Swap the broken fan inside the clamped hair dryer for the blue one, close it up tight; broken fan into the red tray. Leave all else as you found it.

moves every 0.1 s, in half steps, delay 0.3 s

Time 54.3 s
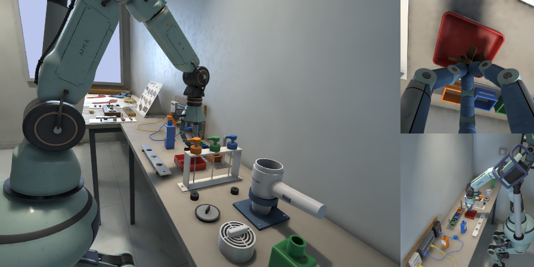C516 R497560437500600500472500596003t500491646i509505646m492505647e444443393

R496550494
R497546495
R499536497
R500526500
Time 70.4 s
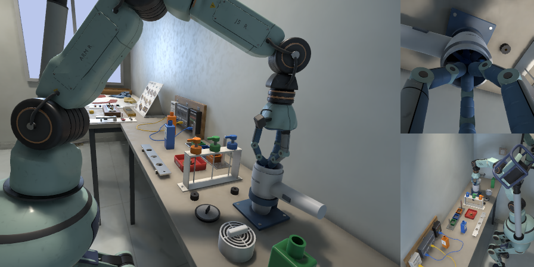C516 R548546370501600500472500596004t500490645i509505646m492505645e466453377

R501544498t500510496i486492492m514492492
R503546499t500511495i485491491m515491491
Ri484490490m516491490
Rt500512494i483490489m517490489
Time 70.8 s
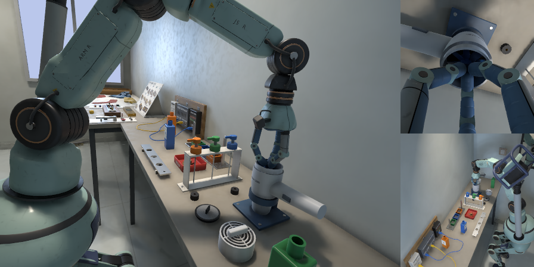C516 R548546370502600500472501596004t500490645i509505645m492505645e466453377

hold
Rt500514493i481489488m519489488
Ri480488487m520488487
R500538500t500515492i479487486m521488486
R500528500i478487485m522487485
R501514498t500517491i478486484m522487484
R501504498t500517490i477486483m523486483
R500500500t500518490i476486482m524486482
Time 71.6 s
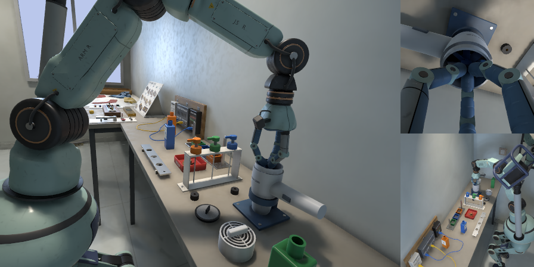C516 R548546370501600500472501596004t500490645i509506645m492505645e466453377

R500496500t500519489i475485481m525485481
Rt500520488i474485479m526485479
R500496500t500520487i473484478m527484478
Rt500521486i473484477m527484477
